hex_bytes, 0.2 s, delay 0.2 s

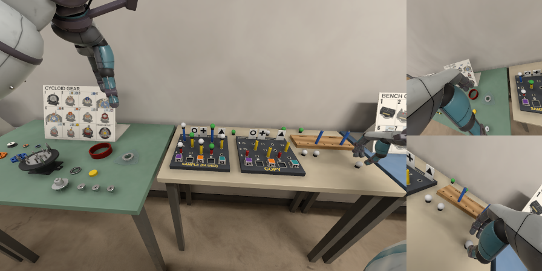R 706 471 522, -1 100 0, 7 0 100, 28, tips 21 34 153, 34 82 154, 9 83 154. L -249 144 419, 0 100 0, 50 0 -86, 119, tips 22 14 152, 30 -130 154, 6 -130 154. Base. Camera 1352, 0 56 83, 100 0 0

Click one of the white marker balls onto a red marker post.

7F3801898800800800C3A800800800800800800800800800800800800800800800000800800800800800800800800800800800800
